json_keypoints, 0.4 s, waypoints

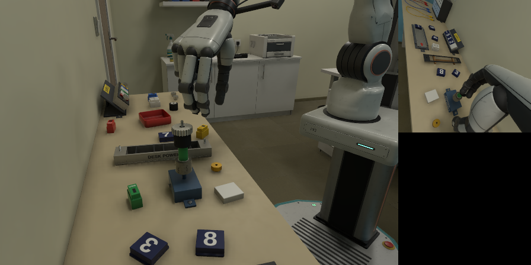R 606 -86 190, 0 0 -100, 95 32 0, 61, tips 21 25 176, 34 107 178, 9 107 178, -14 58 92, -31 55 83. Camera 982 350 366, -57 -72 -40, -78 62 -1
{"arm": {"points": [605.6, -85.2, 309.9, 567.8, -98.6, 189.7, 644.7, -72.9, 190.0], "thumb": [21.4, 25.1, 176.4], "index": [33.6, 107.4, 178.0], "middle": [9.2, 107.5, 177.6], "ring": [-14.0, 57.6, 92.2], "little": [-30.5, 54.9, 83.4]}}

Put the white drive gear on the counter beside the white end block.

{"arm": {"points": [680.6, -75.5, 317.4, 642.3, -88.0, 197.3, 718.9, -62.6, 197.4], "thumb": [21.7, 25.4, 176.4], "index": [34.1, 107.2, 177.9], "middle": [9.2, 108.2, 177.5], "ring": [-14.0, 57.6, 94.2], "little": [-29.4, 55.5, 84.7]}}
